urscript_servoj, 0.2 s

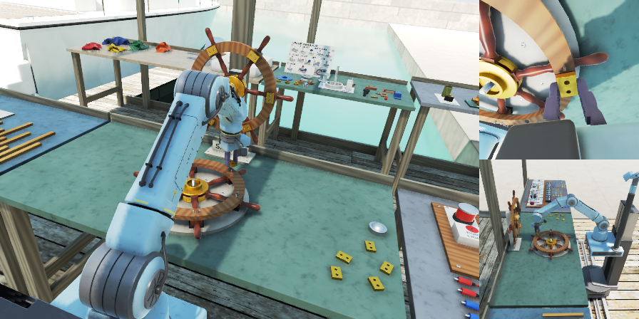R joints -4 49 1 73 -20 69 -74, 683 46 97, 0 0 -100, 87 -50 0, 25. Torso joints 525. Base. Camera -251 -288 651, 84 26 -48, 34 -94 8
servoj([-0.0617, 0.8470, 0.0218, 1.2743, -0.3471, 1.2028, -1.2945])
rq_move(168)
set_torso([0.525])
set_base([0.000, 0.000, 0.0000])

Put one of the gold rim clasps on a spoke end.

servoj([-0.0665, 0.8567, 0.0228, 1.2798, -0.3404, 1.1823, -1.2795])
rq_move(254)
set_base([0.000, 0.000, -0.0002])
